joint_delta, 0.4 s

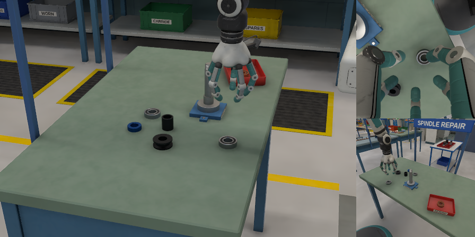R joints 0 29 128 -1 23 -97, 460 2 147, 0 -1 -100, -14 99 -1, 64, tips 0 -40 147, 38 -12 146, 24 32 146, -23 32 147, -38 -12 146. Torso joints 859. Base. Camera 91 1225 724, 35 -81 -46, -92 -39 -2

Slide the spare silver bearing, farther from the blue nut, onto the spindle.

R449623475508400544499t500500500i500500500m500499500r500500500l501500500 B500500500
